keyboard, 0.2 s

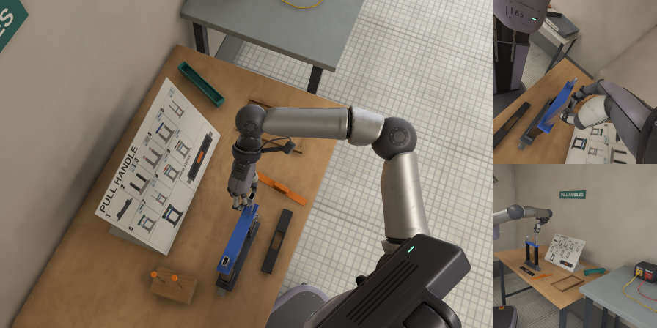R 19 1021 330, 18 98 -11, -46 -2 -89, 24, tips 15 23 104, 18 54 105, 6 65 105, -8 34 56. Base. Camera 1349, 1 93 37, 100 -1 0

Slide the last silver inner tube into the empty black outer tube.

> f29 x15
